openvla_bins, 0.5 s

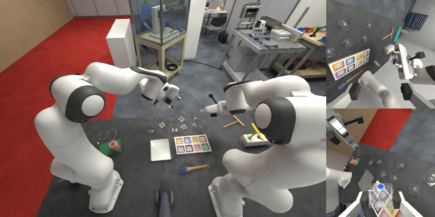R 288 15 887, -83 16 53, 54 -1 84, 39. L 86 -42 888, 83 46 31, 55 -73 -41, 70. Camera 1730, 0 -65 -76

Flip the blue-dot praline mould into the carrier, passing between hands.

96 113 95 178 74 137 93 182 143 96 115 163 79 223
